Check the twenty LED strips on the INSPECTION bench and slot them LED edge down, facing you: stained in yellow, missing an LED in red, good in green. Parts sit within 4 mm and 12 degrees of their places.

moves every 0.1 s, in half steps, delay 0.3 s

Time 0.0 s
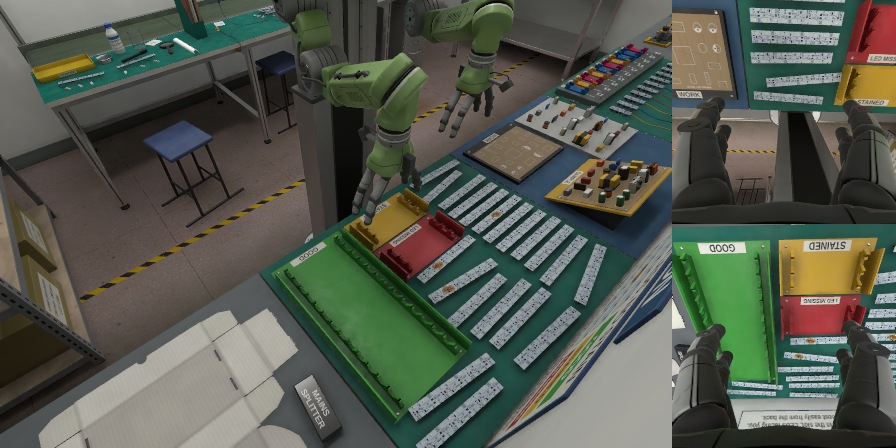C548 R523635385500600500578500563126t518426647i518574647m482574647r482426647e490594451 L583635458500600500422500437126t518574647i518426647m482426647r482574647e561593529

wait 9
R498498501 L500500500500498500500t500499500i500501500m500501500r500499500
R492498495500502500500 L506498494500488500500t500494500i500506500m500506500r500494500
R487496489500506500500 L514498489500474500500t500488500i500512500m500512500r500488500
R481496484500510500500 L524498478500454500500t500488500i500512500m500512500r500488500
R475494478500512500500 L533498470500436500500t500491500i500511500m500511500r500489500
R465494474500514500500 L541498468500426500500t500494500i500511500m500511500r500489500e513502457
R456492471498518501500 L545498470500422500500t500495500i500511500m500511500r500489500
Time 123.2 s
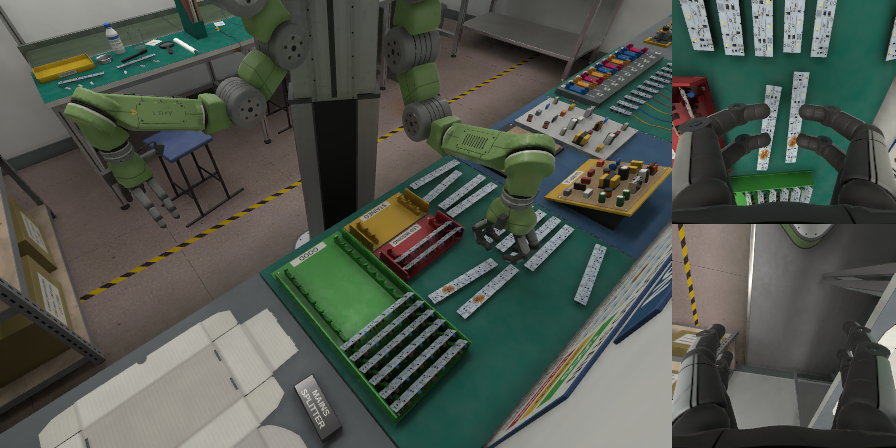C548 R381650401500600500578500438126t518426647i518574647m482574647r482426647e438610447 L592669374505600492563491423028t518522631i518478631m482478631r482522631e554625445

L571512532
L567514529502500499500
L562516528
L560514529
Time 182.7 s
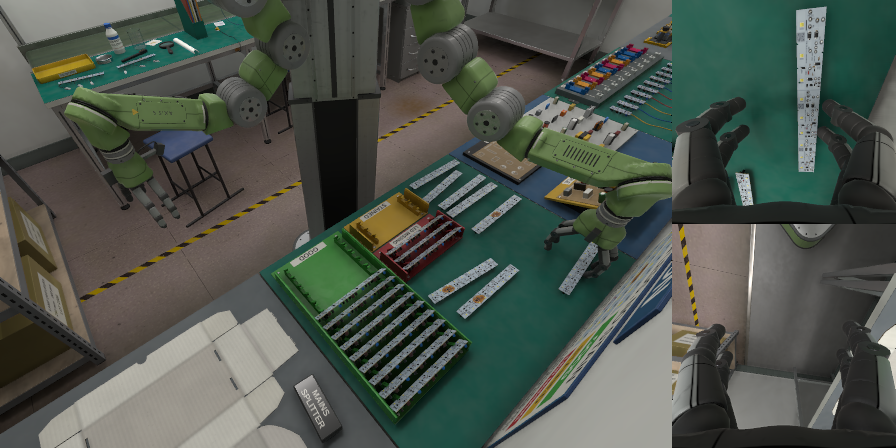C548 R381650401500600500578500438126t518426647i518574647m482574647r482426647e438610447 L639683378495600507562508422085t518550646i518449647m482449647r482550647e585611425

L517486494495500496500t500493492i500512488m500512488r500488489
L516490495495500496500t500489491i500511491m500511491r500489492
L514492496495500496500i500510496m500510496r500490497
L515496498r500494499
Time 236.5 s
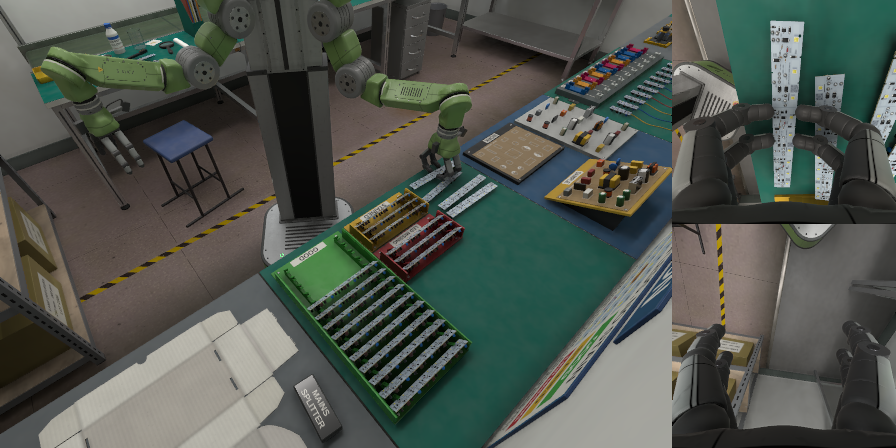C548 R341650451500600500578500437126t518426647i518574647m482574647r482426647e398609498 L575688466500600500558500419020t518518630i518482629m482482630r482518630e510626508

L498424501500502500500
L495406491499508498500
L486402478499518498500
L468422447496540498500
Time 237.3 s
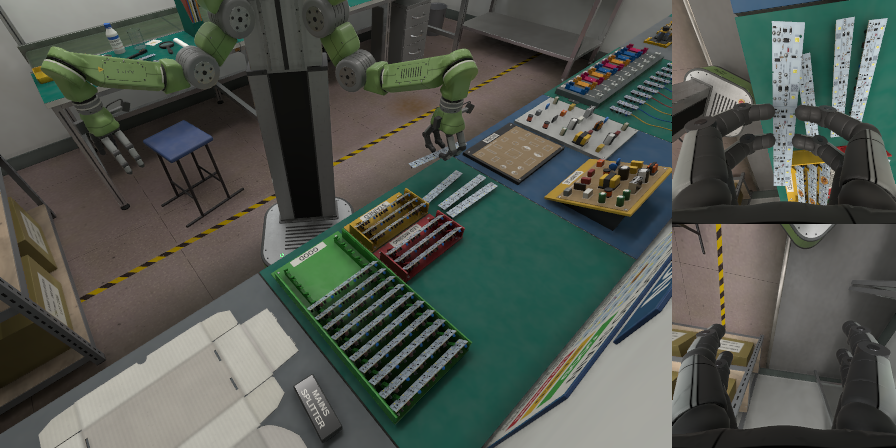C548 R341650452500600500578500437126t518426647i518574647m482574647r482426647e398609498 L572664461502600498546498411019t518518630i518483630m482483630r482517630e511620507

L437500400494580487500
L434500400492578484500
L433500402491578482500
L432500404492578479500
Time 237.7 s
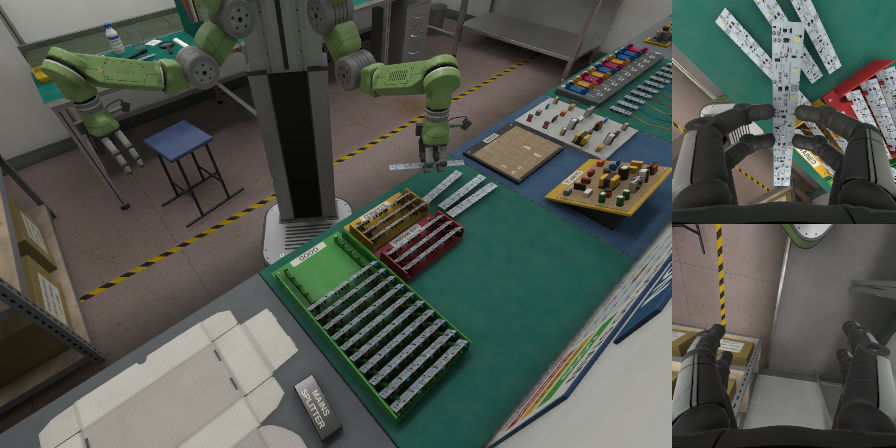C548 R341650451500600500578500437126t518426647i518574647m482574647r482426647e398609498 L559662441506600494492494400019t518518630i518483630m482483630r482517630e511619504

L432498404494578475500
L429500403494576471500
L428500406493576469500
L428500408496574467500
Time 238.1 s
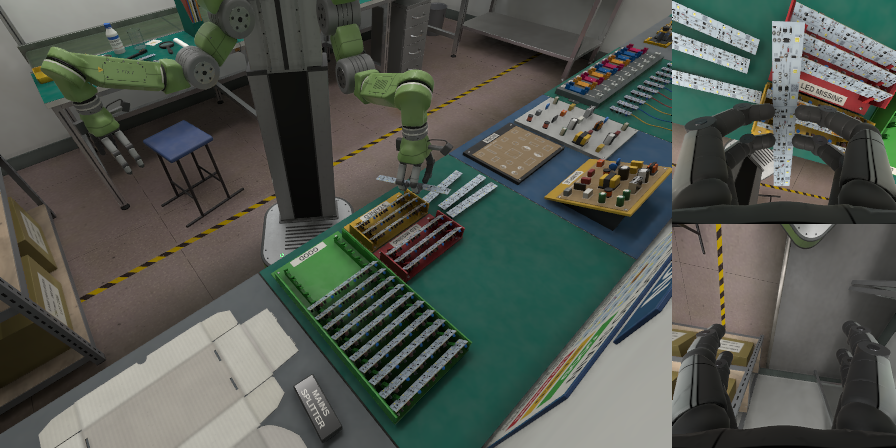C548 R341650451500600500578500437126t518426647i518574647m482574647r482426647e398609498 L546662421513598485440496420019t518518630i518483630m482483630r482517630e510620499

L426498409497572464500
L424500410498570462500
L423500413498570459500
L423500416501568455500
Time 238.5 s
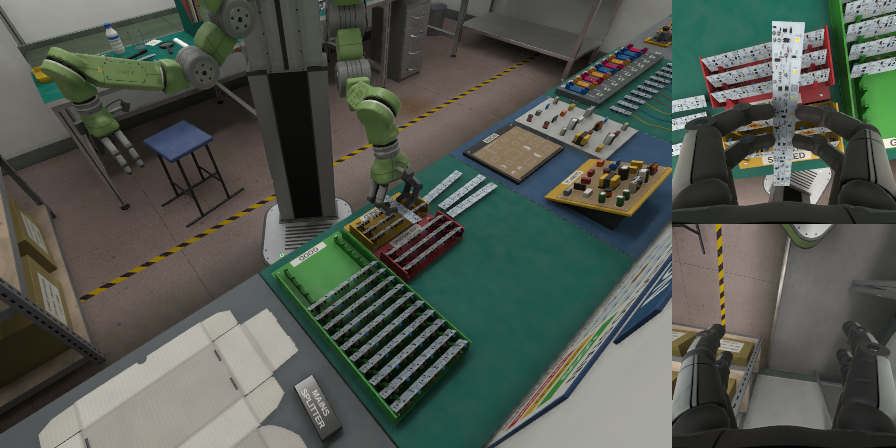C548 R341650451500600500578500437126t518426647i518574647m482574647r482426647e398609498 L531662401523594473408511462019t518518630i518483630m482483630r482517630e508620492

L422500419503566451500
L420502420504562449500
L421504421505560447500i500504498m500503499r500497499
L422514426505556447500
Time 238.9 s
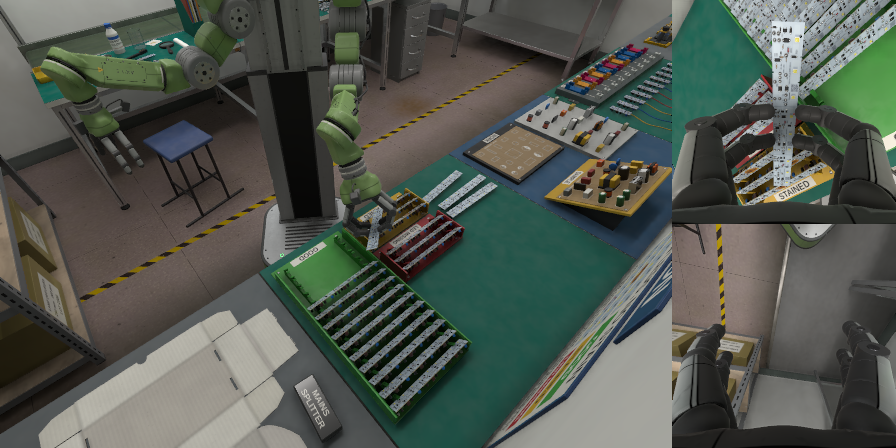C548 R341650451500600500578500437126t518426647i518574647m482574647r482426647e398609498 L516662382533585460408539508019t518518630i518483630m482483630r482517630e503618484

L429526433506550449500
L452548457505534466500
L479562480501516486500
L498558497498506497500
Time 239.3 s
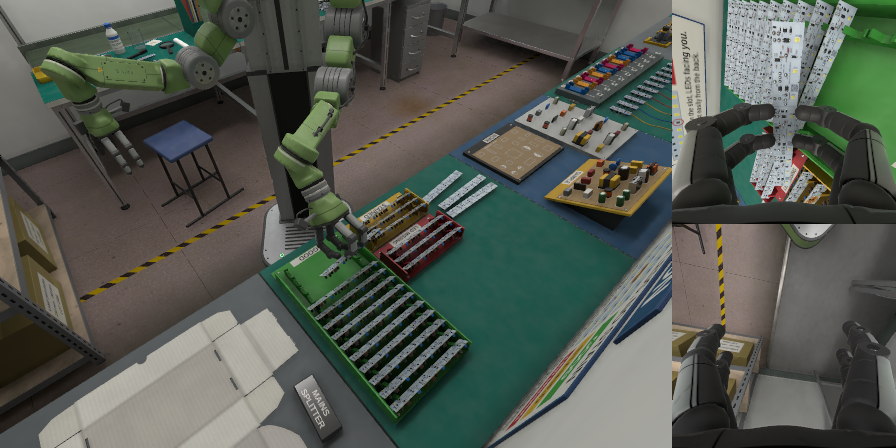C548 R341650451500600500578500437126t518426647i518574647m482574647r482426647e398609498 L502662368543575449435564540019t518518630i518483630m482483630r482517630e494615473

L503538501
L502520503
hold
hold
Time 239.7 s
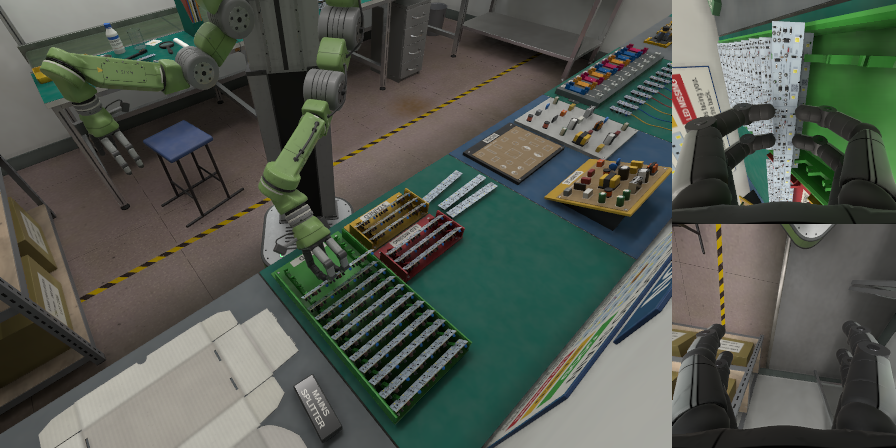C548 R340650451500600500578500437126t518426647i518574647m482574647r482426647e398609498 L493673360547567442459575552019t518518630i518483630m482483630r482517630e490614467

hold
hold
hold
hold
L504498502
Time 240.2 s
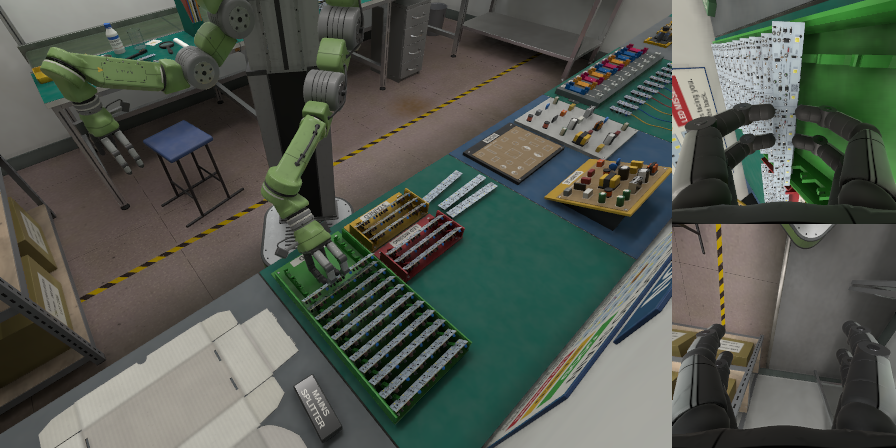C548 R340650451500600500578500437126t518426647i518574647m482574647r482426647e398609498 L493676360546567441459575552019t518518630i518483630m482483630r482517630e490614467

L504496502
hold
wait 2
L500504507502498503500
L498512513505498504500
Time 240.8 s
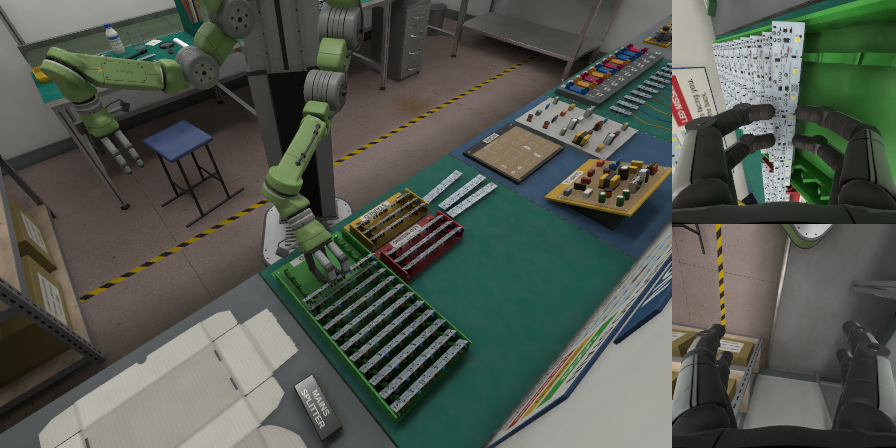C548 R340650451500600500578500437126t518426647i518574647m482574647r482426647e398609498 L494676360546567441459575552019t518518630i518483630m482483630r482517630e490614467

L495516515
L492514514
L494512513
L496512512
L498508508
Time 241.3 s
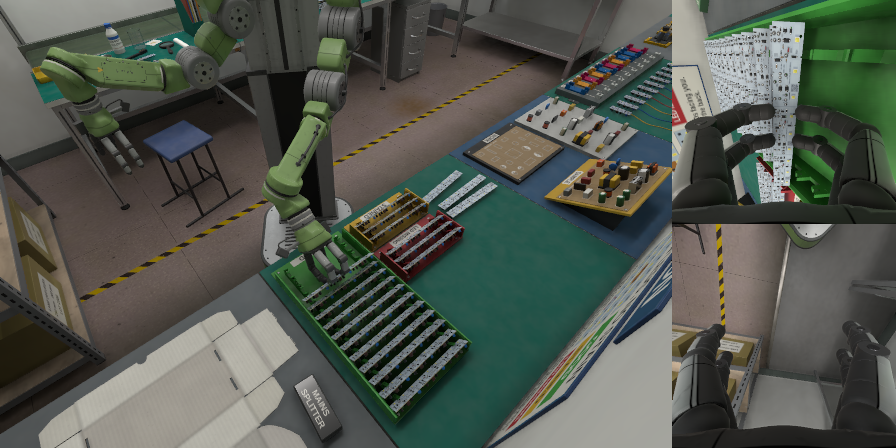C548 R340650451500600500578500437126t518426647i518574647m482574647r482426647e398609498 L493678361546569443457573553019t518518630i518483630m482483630r482517630e490615467

hold
hold
hold
hold
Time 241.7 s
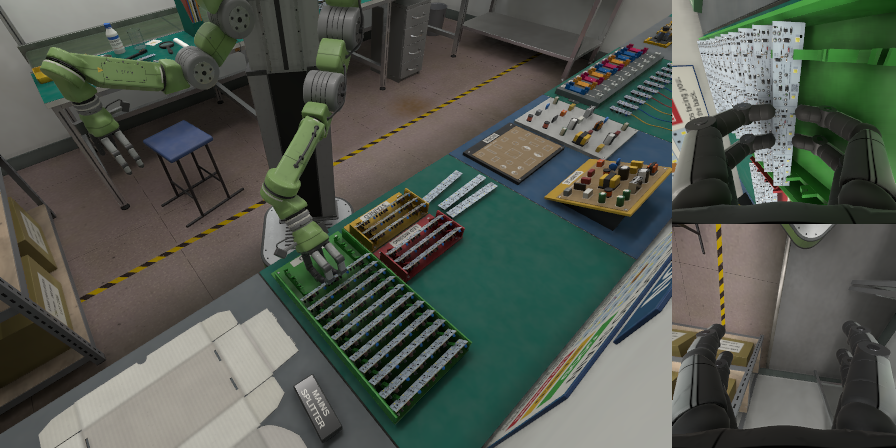C548 R340650451500600500578500437126t518426647i518574647m482574647r482426647e398609498 L492681363546569443457573553019t518518630i518483630m482483630r482517630e489615468

hold
Lm500503500
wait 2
L501500502t500499500i500502499m500501500r500498500
Lt500501500i500500499m500500499r500499500
Li500499500m500499500r500501500
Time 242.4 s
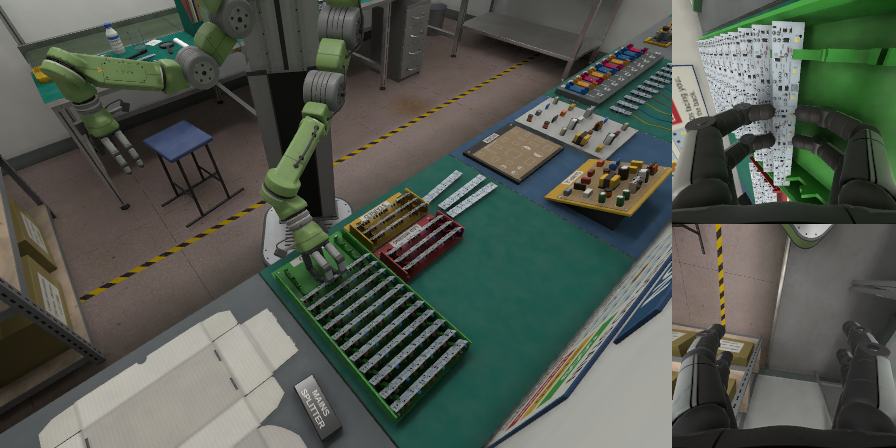C548 R340650451500600500578500437126t518426647i518574647m482574647r482426647e398609498 L491681363546569443457573553019t518518630i518483630m482483630r482517630e489615468

L499498503t500502500i500498500m500498500r500502500
L495490508t500503500i500497500m500497500r500503500
L492476514t500503500i500497500m500497500r500504500
L494452520498496504500m500497500
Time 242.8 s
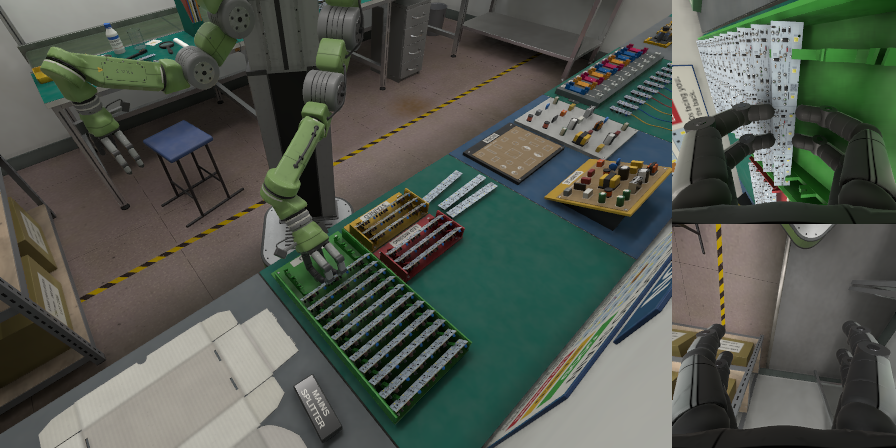C548 R340650451500600500578500437126t518426647i518574647m482574647r482426647e398609498 L491681363546569443457573553021t518519630i518482630m482483630r482517630e489615468

L501436525496488512500i500498500
L524444535490470530500
L544466546485452544500
L555484551482442551500
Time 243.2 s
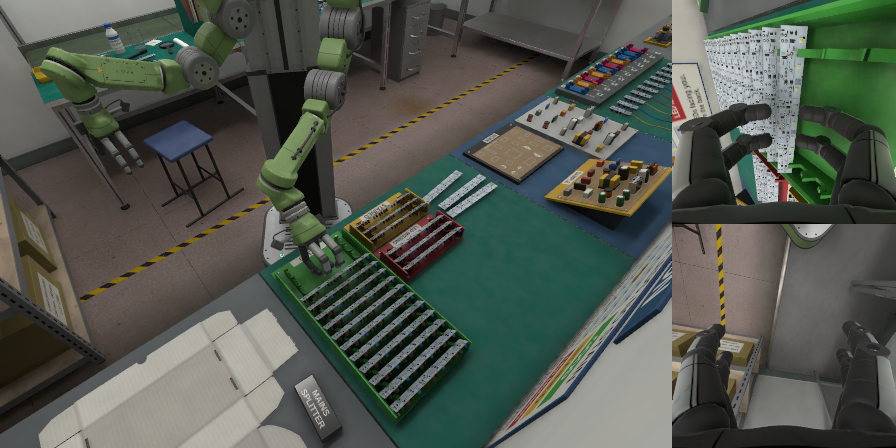C548 R340650451500600500578500437126t518426647i518574647m482574647r482426647e398609498 L490674366545569444455572552027t518522630i518479630m482479630r482521630e490616472

L556490550482438551500t500500501i500499501
L556494550484436550500
L555496551485436549500
L555498551487434548500
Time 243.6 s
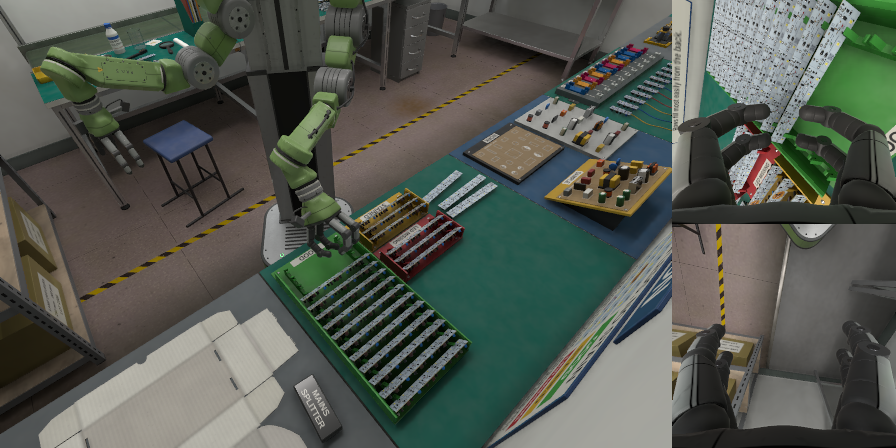C548 R341650451500600500578500437126t518426647i518574647m482574647r482426647e398609498 L498668376540577450421557524028t518522630i518478630m482479630r482521630e495618480

L555498551489432544500
L555498551490430541500
L555498551492428540500
L555500551493428539500
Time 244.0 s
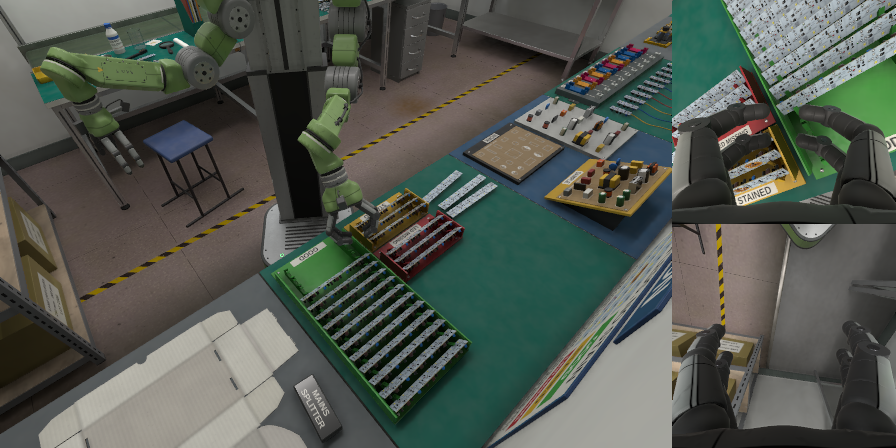C548 R341650451500600500578500437126t518426647i518574647m482574647r482426647e398609498 L508668385533584458406529484029t518522631i518478631m482479630r482521630e501621487

L555498551497428537500
L555498551498426534500
L555498551499426533500
L554500549500424531500
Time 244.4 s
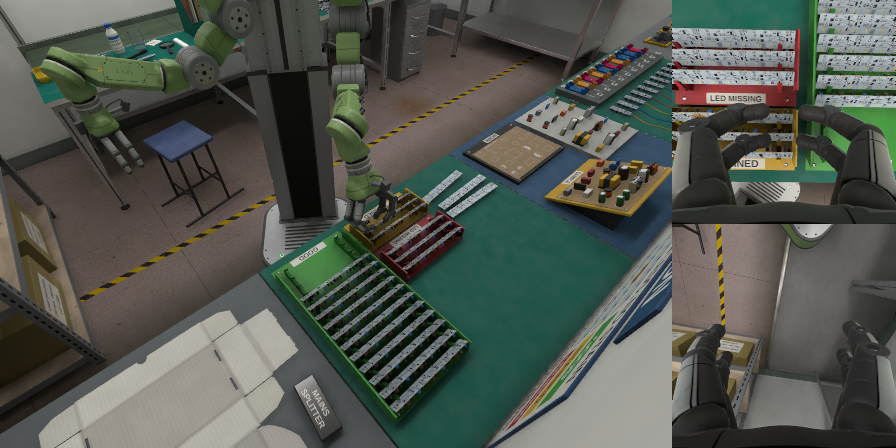C548 R341650451500600500578500437126t518426647i518574647m482574647r482426647e398609498 L519668395526591467421500438029t518522631i518478631m482479630r482521630e505622492

L555500551503424528500
L554500554506424525500
L557500554507422524500
L562502558508422521500
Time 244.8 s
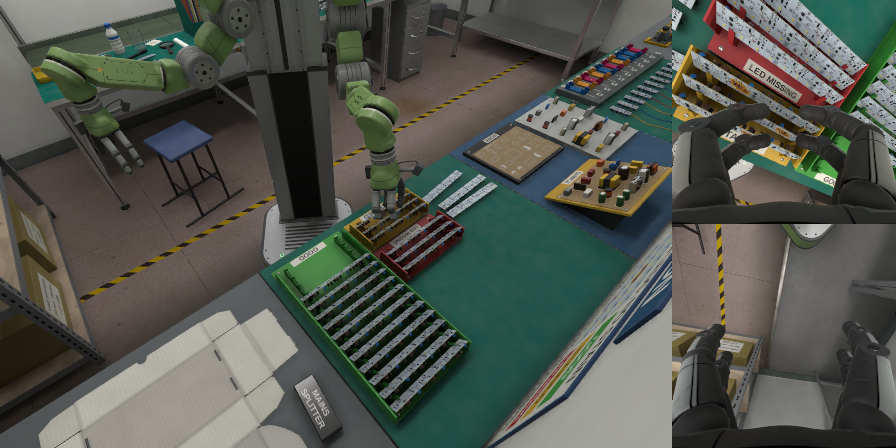C548 R341650451500600500578500437126t518426647i518574647m482574647r482426647e398609498 L530668405517596478466484407029t518522631i518478631m482479630r482521630e508622494

L566504563508424521500
L570508568509432515500
L571510569510442513500
L567514567510454508500
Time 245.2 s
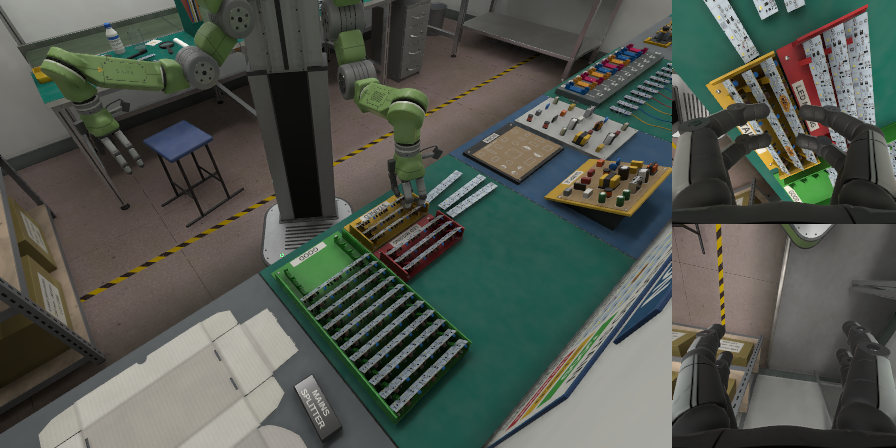C548 R341650451500600500578500437126t518426647i518574647m482574647r482426647e398609498 L541668417509599489523487404029t518522631i518478631m482479630r482521630e511622495

L564514562508466505500
L558516556504480502500
L553516552503488501500
L546516549
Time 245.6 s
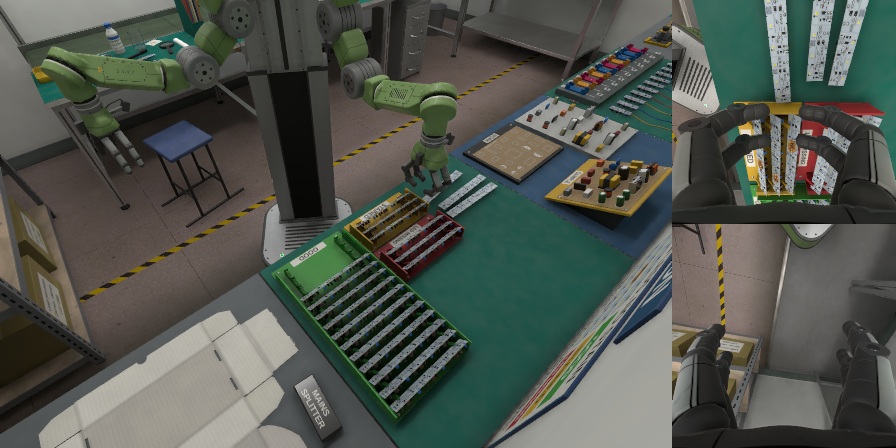C548 R341650451500600500578500437126t518426647i518574647m482574647r482426647e398609498 L555670431501600497562497422029t518522631i518478631m482479630r482521630e514622497

L545516547
L545516547
L543516544
L535512537
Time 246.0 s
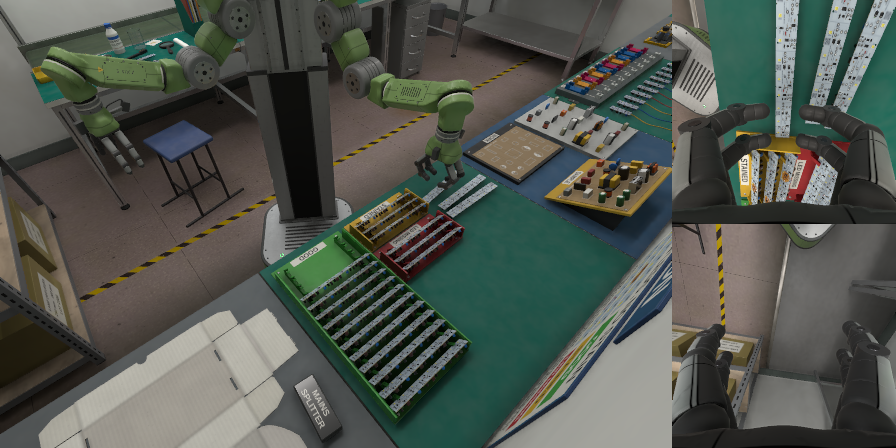C548 R341650451500600500578500437126t518426647i518574647m482574647r482426647e398609498 L567674441500600499571500429029t518522631i518478631m482479630r482521630e516622499

L526508527
L514504515
hold
hold
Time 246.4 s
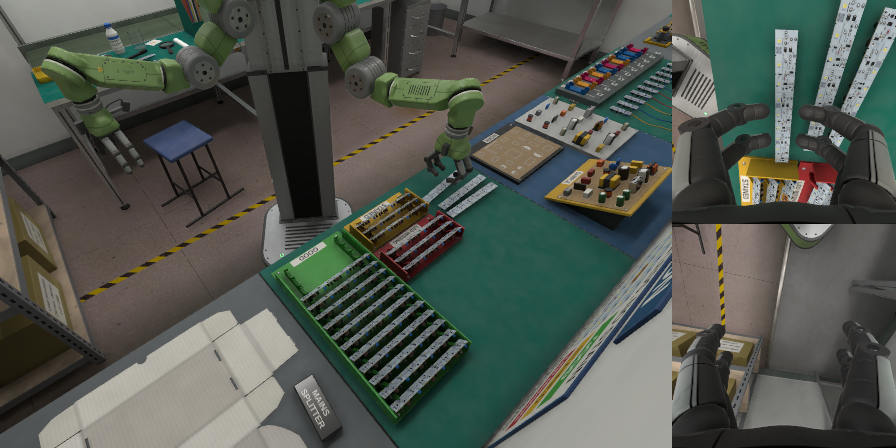C548 R341650451500600500578500437126t518426647i518574647m482574647r482426647e398609498 L576677451500600499570500429029t518522631i518478631m482479630r482521630e518623500

hold
hold
hold
hold
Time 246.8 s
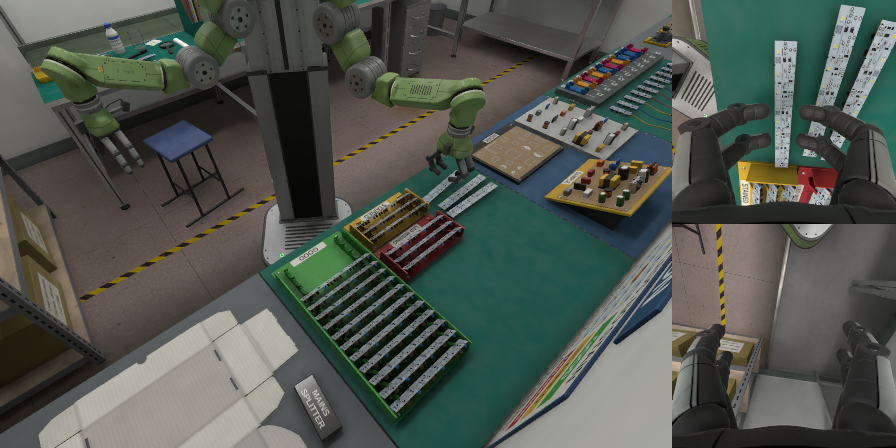C548 R341650451500600500578500437126t518426647i518574647m482574647r482426647e398609498 L577678452500600500570500429029t518522631i518478631m482479630r482521630e518623501

L498500501
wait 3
L496510500
L492522498
L490532495500502500500
L494536494
L496536498
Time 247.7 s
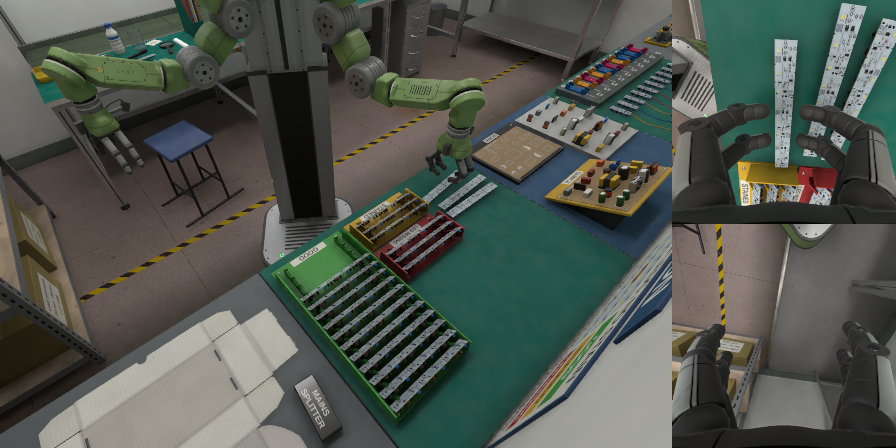C548 R341650451500600500578500437126t518426647i518574647m482574647r482426647e398609498 L577678451500600500570500429029t518522631i518478631m482479630r482521630e518623501

L497528499
L498514501
hold
hold
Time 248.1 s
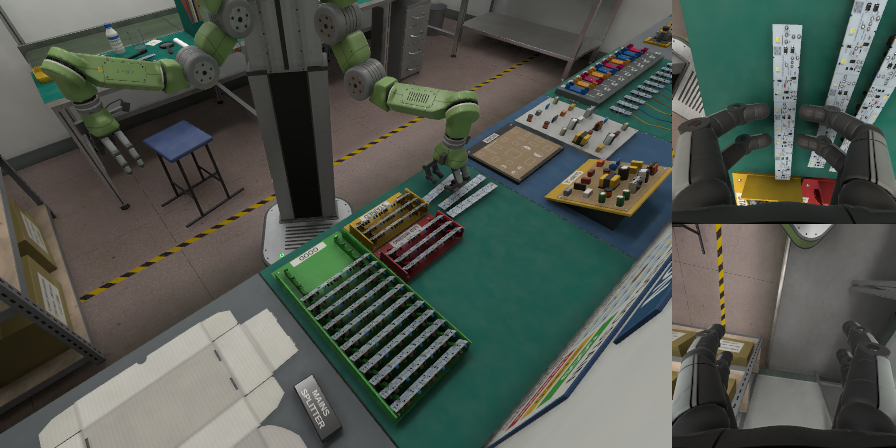C548 R341650451500600500578500437126t518426647i518574647m482574647r482426647e398609498 L575686450500600500570500428029t518522631i518478631m482479630r482521630e517625501

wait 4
L501500502t500495500i500505500m500504501r500495500
L502500503
Lt500495500i500505500m500505500r500495500
Lt500502500i500501500m500502500r500499500
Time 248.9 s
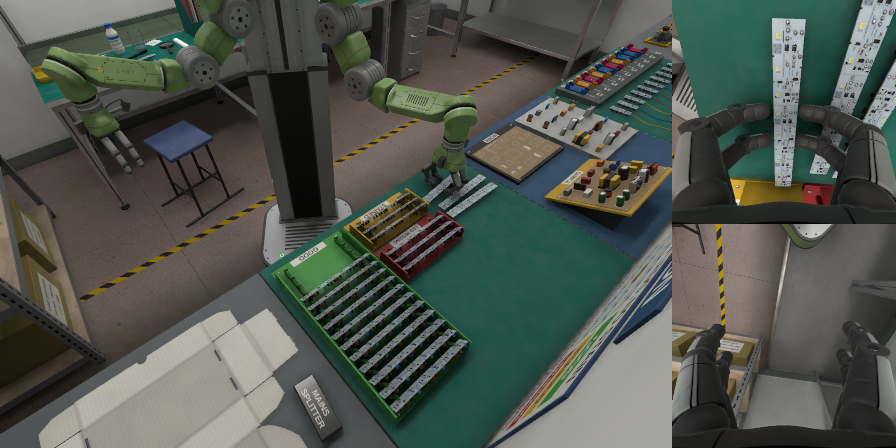C548 R341650451500600500578500437126t518426647i518574647m482574647r482426647e398609498 L575688450500600500570500428029t518522631i518478631m482479630r482521630e517625501

Lt500500499i500503498m500503498r500497499
Lt500498498i500507497m500506497r500494497
Lt500495497i500509495m500509495r500491495
L501498502t500497498i500506497m500506497r500494497
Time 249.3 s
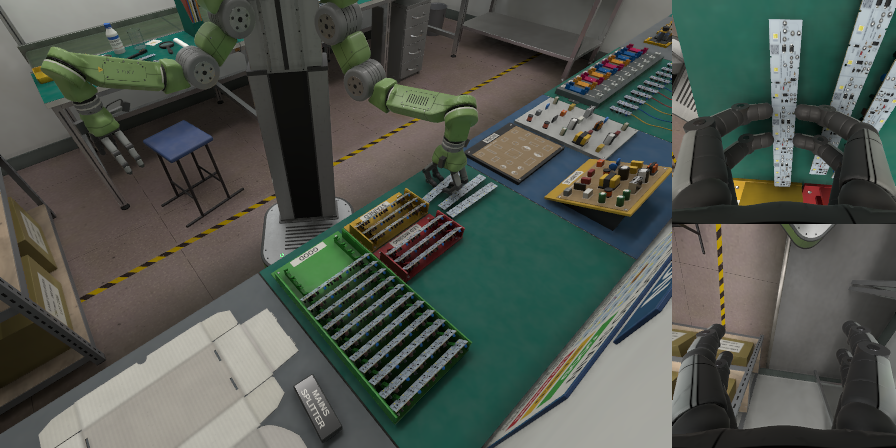C548 R341650451500600500578500437126t518426647i518574647m482574647r482426647e398609498 L576688450500600500570500428022t518518631i518481631m482481631r482518631e517625501

L501488502t500498499i500503499m500504498r500496498
L500474500
L500448500
L495430499
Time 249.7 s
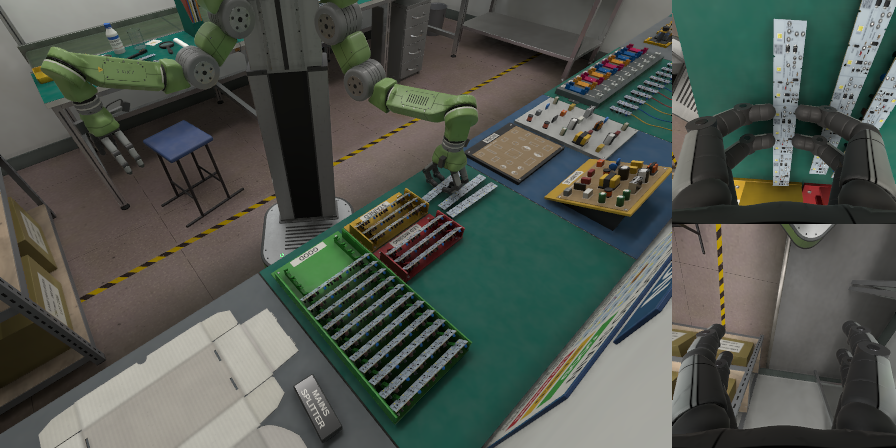C548 R341650451500600500578500437126t518426647i518574647m482574647r482426647e398609498 L576688450500600500570500428019t518518630i518484629m482483630r482517630e517625501

L480422482495500496500
L458430462490502495500
L437452443487502489500
L428476432483502487500
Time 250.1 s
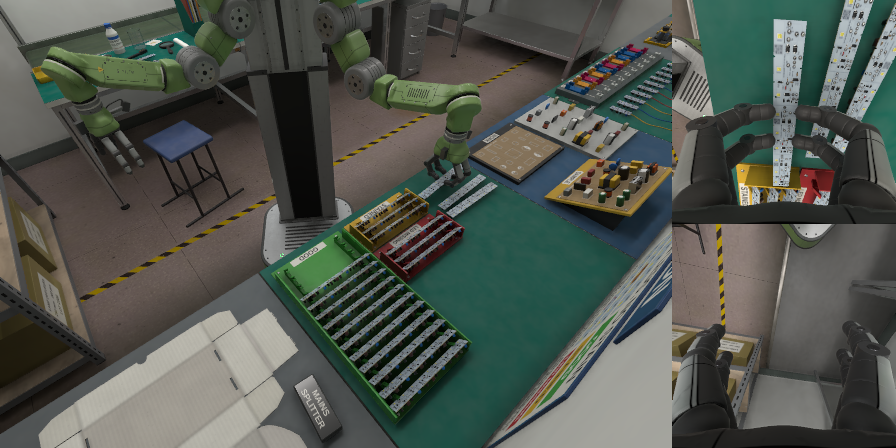C548 R341650451500600500578500437126t518426647i518574647m482574647r482426647e398609498 L576681450500600500570499428019t518518630i518484630m482483630r482517630e517623501

L422492426483502487500
L422496426482504485500
L422500426482504485500
L420502427480504486500
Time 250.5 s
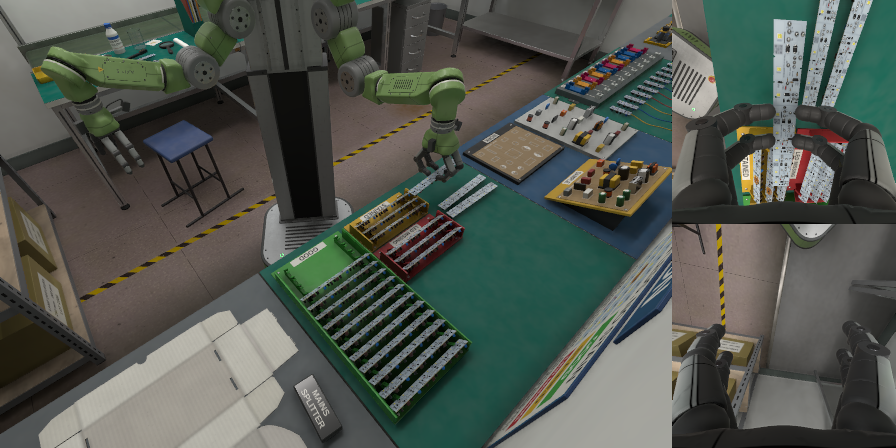C548 R341650451500600500578500437126t518426647i518574647m482574647r482426647e398609498 L564668439508599491568488428019t518518630i518484630m482483630r482517630e512623503

L421500424480502486500
L421500424480502486500
L421500424482502485500
L422500426482504485500
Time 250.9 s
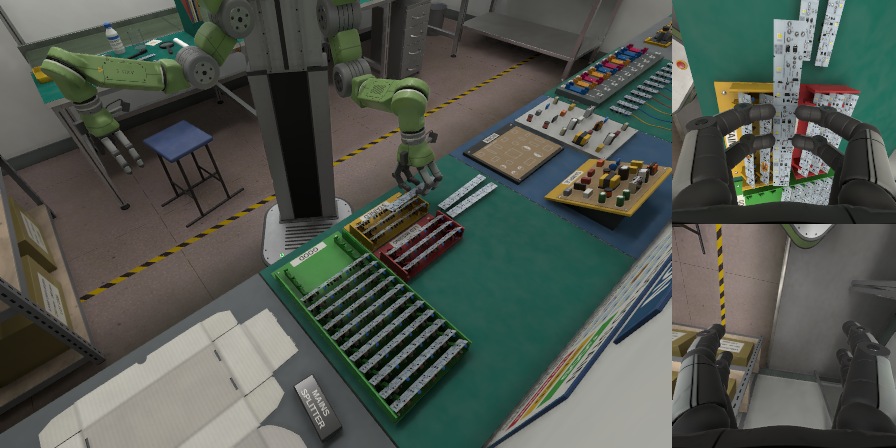C548 R341650451500600500578500437126t518426647i518574647m482574647r482426647e398609498 L548668423518596479565472429019t518518630i518484630m482483630r482517630e508625506

L422500426482504485500
L422500423480504486500
L422500423482502485500
L422500426482502485500
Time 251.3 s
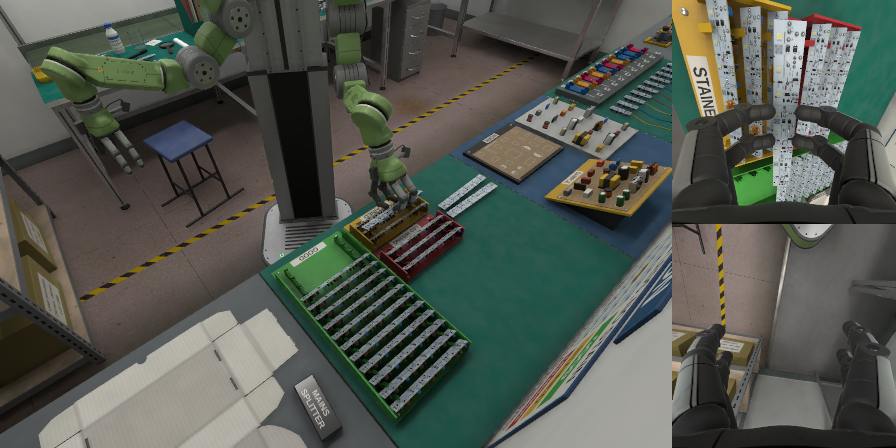C548 R341650451500600500578500437126t518426647i518574647m482574647r482426647e398609498 L532668407528590467560457432019t518518630i518484630m482483630r482517630e506627503

L422500426481504484500
L422500426481504484500
L422502426482502485500
L426508428483502487500
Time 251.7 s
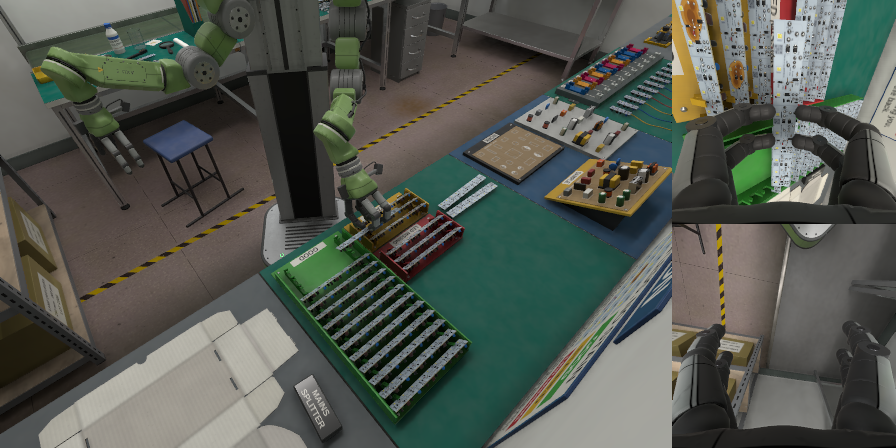C548 R341650451500600500578500437126t518426647i518574647m482574647r482426647e398609498 L515668391536582456553443438019t518518630i518484630m482483630r482517630e503627495

L441524442487502489500
L460536461490502492500
L481538481495502496500
L497532495
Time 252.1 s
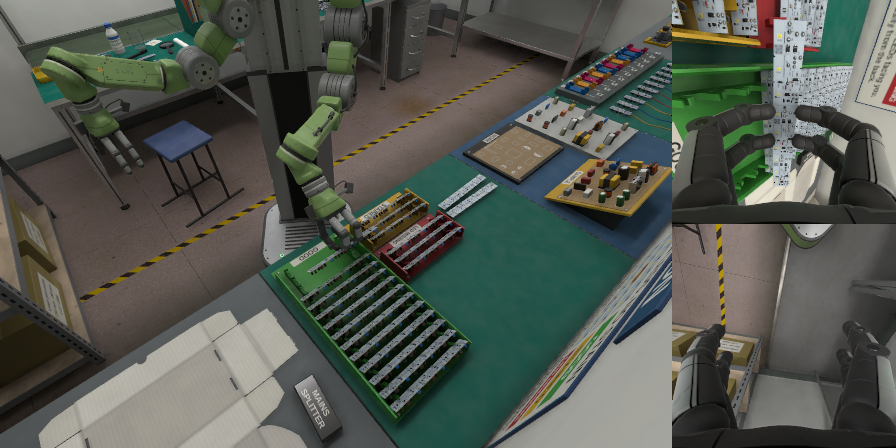C548 R341650451500600500578500437126t518426647i518574647m482574647r482426647e398609498 L499668376544571445545430445019t518518630i518484630m482483630r482517630e496625483

L504518502
hold
hold
hold
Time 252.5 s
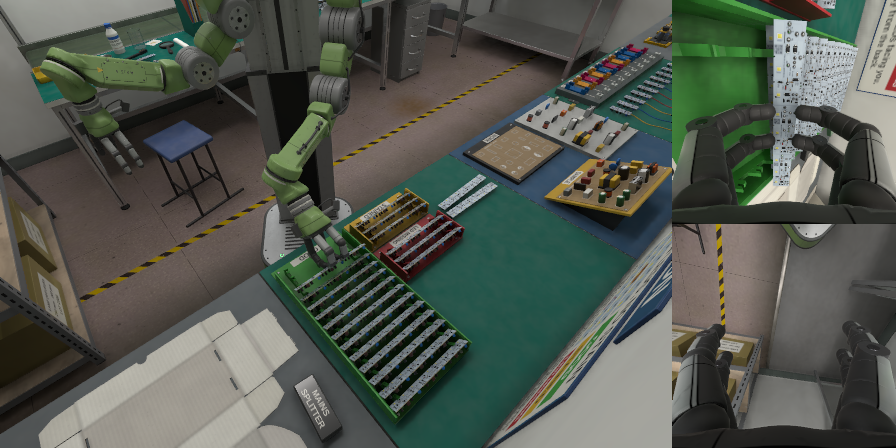C548 R340650451500600500578500437126t518426647i518574647m482574647r482426647e398609498 L493675370547567442542426448019t518518630i518484630m482483630r482517630e492623478

hold
hold
hold
L504498502
hold
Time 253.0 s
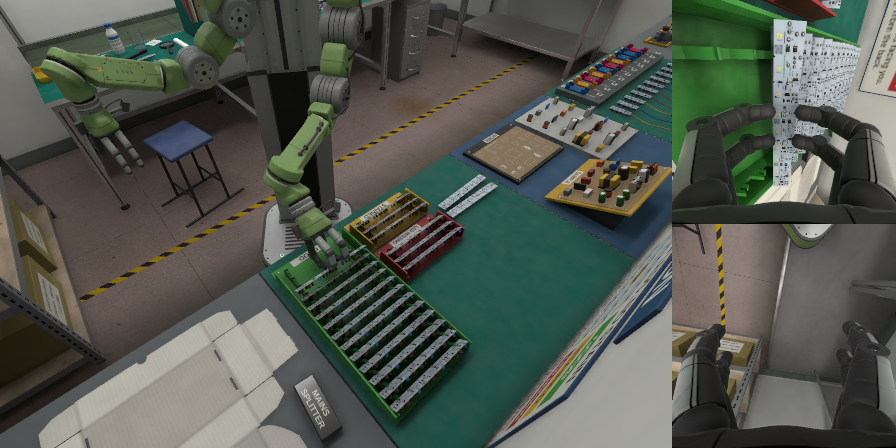C548 R340650451500600500578500437126t518426647i518574647m482574647r482426647e398609498 L494676370546567442542426448019t518518630i518484630m482483630r482517630e492623478

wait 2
L498506504498498501500
L495512508499496503500
L494516509t500498498m500503499r500497499
L493514511
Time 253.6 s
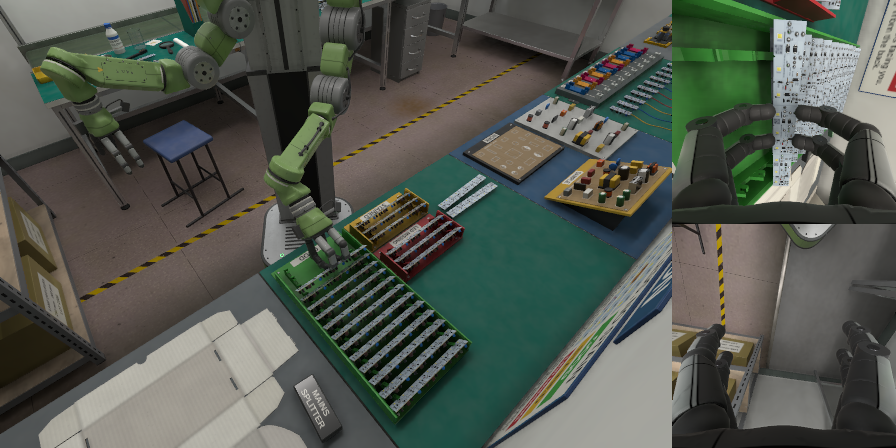C548 R341650451500600500578500437126t518426647i518574647m482574647r482426647e398609498 L494676370546567442542426448019t518518630i518484630m482483630r482517630e493623478

L493512511
L495510510
L498508508
hold
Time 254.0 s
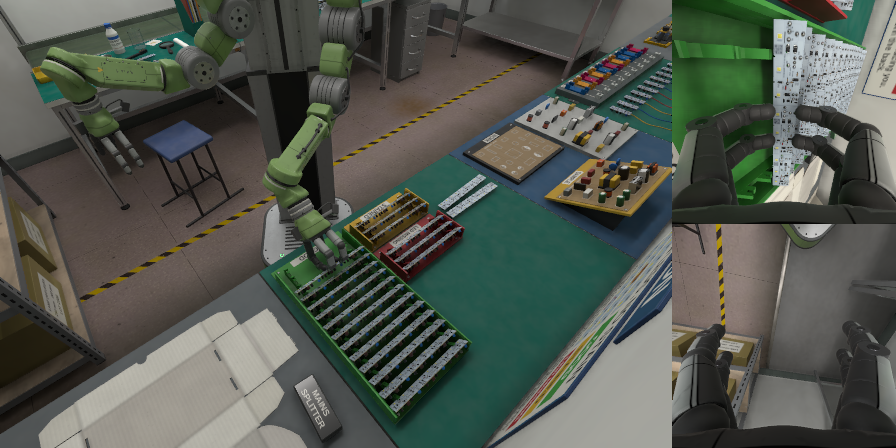C548 R340650451500600500578500437126t518426647i518574647m482574647r482426647e398609498 L492679372547567443544426449019t518518630i518484630m482483630r482517630e492623478

L501500502
hold
hold
hold
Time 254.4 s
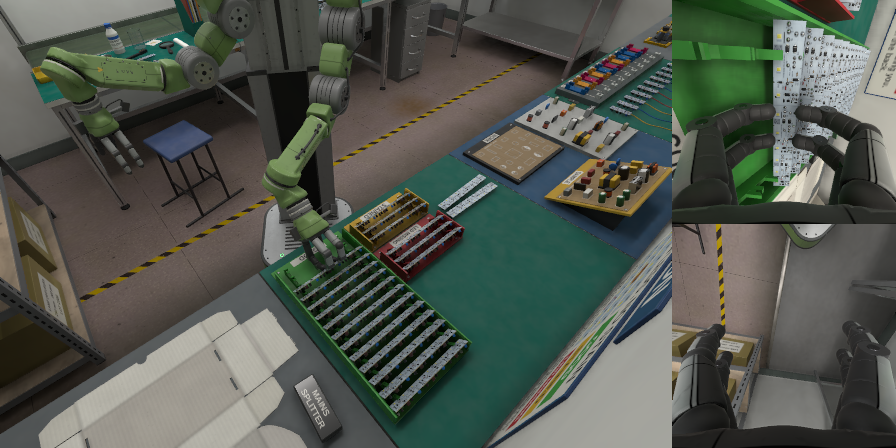C548 R340650451500600500578500437126t518426647i518574647m482574647r482426647e398609498 L491681373546567443544426449019t518518630i518484630m482483630r482517629e492624479

hold
L502500503t500499499i500501499m500501500r500498500
Lt500501500i500501500m500501500r500499500
L502500503i500499500m500499500r500501500
L500498504t500502500i500498500m500498500r500502500
L496490509t500503500i500497500m500497500r500503500
L492476514t500503500i500496500m500496500r500503500
L495452519501500502500i500496500
L505434523504500502500
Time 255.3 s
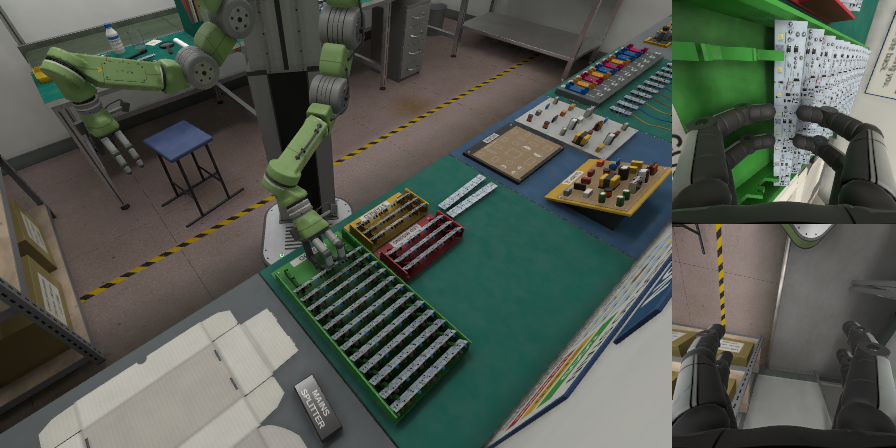C548 R340650451500600500578500437126t518426647i518574647m482574647r482426647e398609498 L491681373546567443544426449021t518519630i518483630m482483630r482518630e492624479

L537444538511500510500t500500501
L574464551518498515500m500499501r500501501
L594482562523498519500i500499501
L598490564524500520500
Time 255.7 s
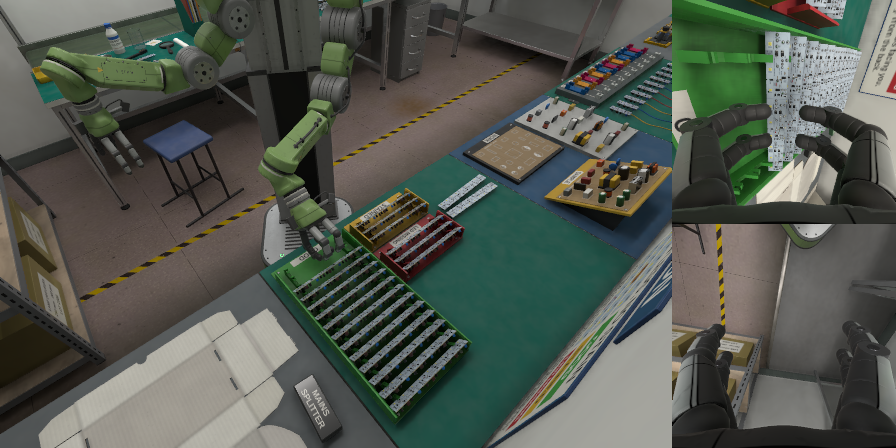C548 R340650451500600500578500437126t518426647i518574647m482574647r482426647e398609498 L490673377546569443544427448028t518522630i518479630m482479630r482521630e493625483

L598496564524500520500
L597496563523498519500
L595498564525498518500
L595498564526500519500
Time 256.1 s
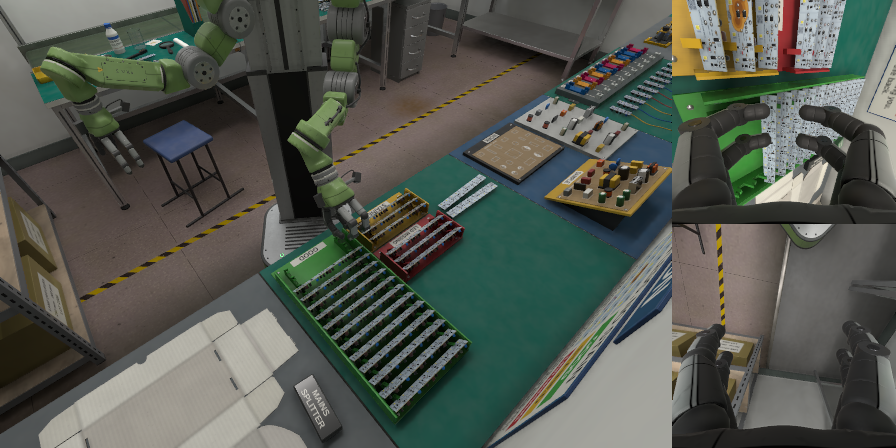C548 R341650451500600500578500437126t518426647i518574647m482574647r482426647e398609498 L507668388536581454553442438028t518522631i518478631m482478631r482522631e501626492

L597498563526500519500
L598498564526498519500
L598500564525498518500
L595502564523498519500
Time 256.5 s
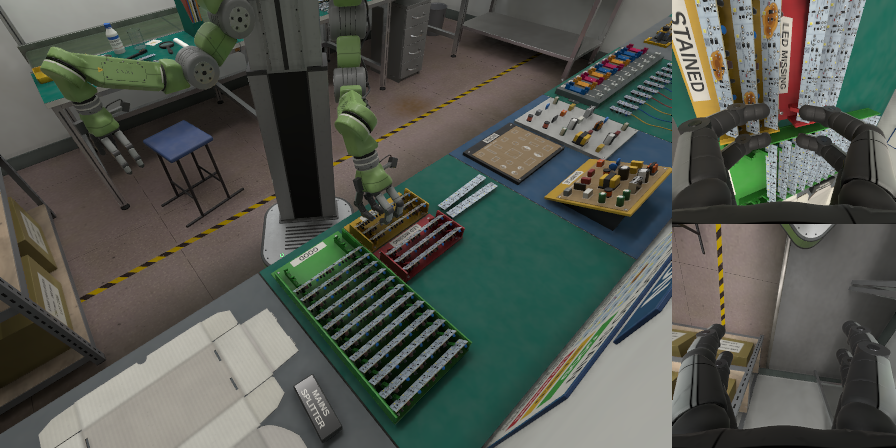C548 R341650451500600500578500437126t518426647i518574647m482574647r482426647e398609498 L524668400526591467559458431029t518522631i518478631m482478631r482522631e506626496

L595504564521500515500
L594506562520500514500
L589508561516498511500
L584510557512498509500
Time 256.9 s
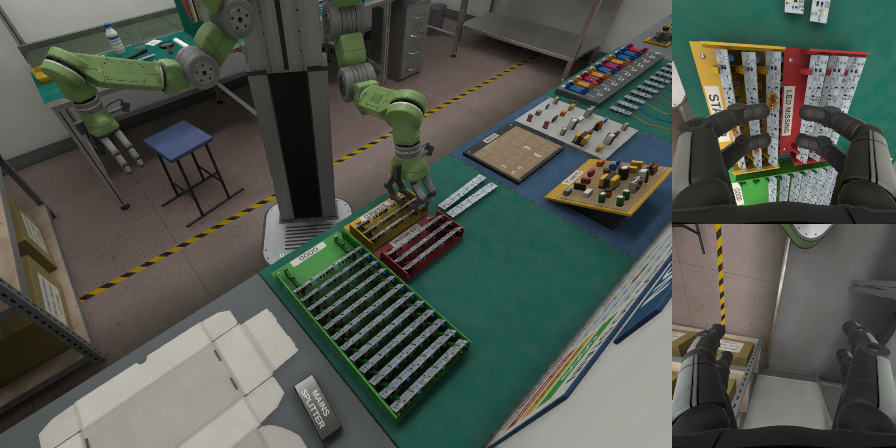C548 R341650451500600500578500437126t518426647i518574647m482574647r482426647e398609498 L543668413513598483563479425029t518522631i518478631m482478631r482522631e512623494

L577514554509500504500
L570514549507500503500
L563514546
L558514542503500501500
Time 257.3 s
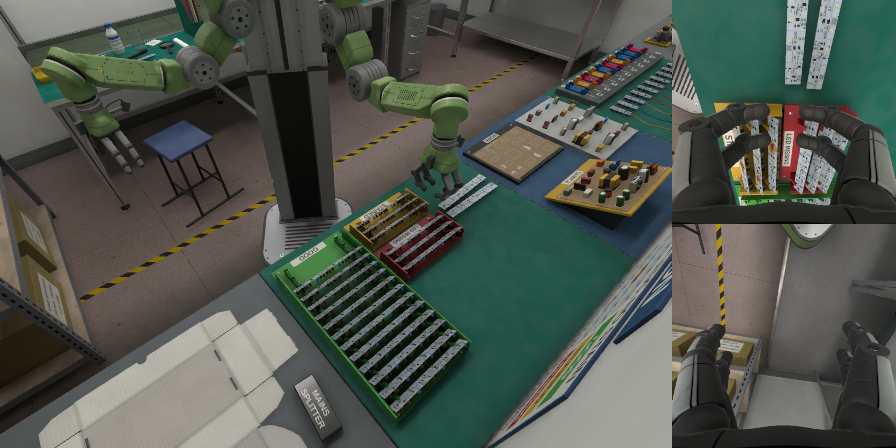C548 R341650451500600500578500437126t518426647i518574647m482574647r482426647e398609498 L564670427502600496565496424029t518522631i518478631m482478631r482522631e519621492

L555516539
L552516539
L551514537
L548514536
